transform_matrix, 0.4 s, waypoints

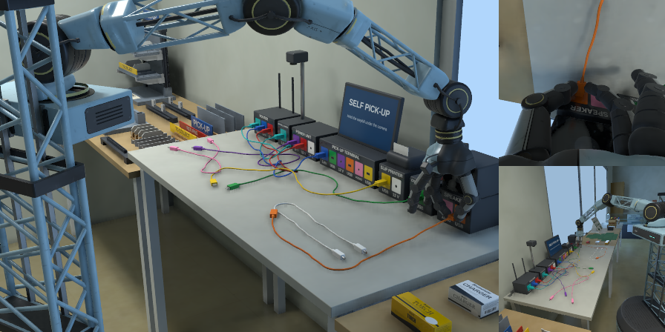R 549 -757 56, 4 -9 -100, 32 94 -7, 10, tips 0 -19 175, 30 95 176, 0 14 177, -30 95 176. Base. Camera -932 -1194 705, 78 53 -33, 55 -83 -4
matrix: -0.947 0.320 0.036 0.549 0.316 0.945 -0.091 -0.757 -0.063 -0.075 -0.995 0.056; gripper: 0.010; thumb: 0.000 -0.019 0.175; index: 0.030 0.095 0.176; middle: 0.000 0.014 0.177; ring: -0.030 0.095 0.176
base: 0.000 0.000 0.000

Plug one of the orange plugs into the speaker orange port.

matrix: -0.946 0.322 0.040 0.548 0.317 0.944 -0.092 -0.754 -0.067 -0.074 -0.995 0.056; gripper: 0.000; thumb: 0.000 0.011 0.159; middle: 0.000 -0.029 0.150; ring: -0.030 0.096 0.176
